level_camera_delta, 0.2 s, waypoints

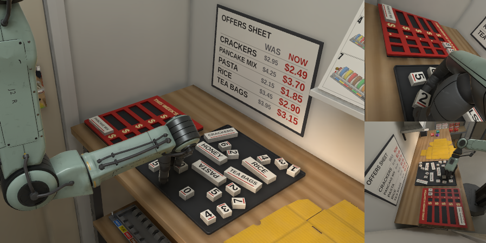R -34 750 914, -14 99 3, 5 -2 100, 18, tips 19 31 149, 20 82 150, 8 53 89, -14 49 79. Camera 775, 1 53 85, 100 -2 0

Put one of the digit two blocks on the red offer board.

R500496500500500500497t500501500i500498500m500499500r500500500
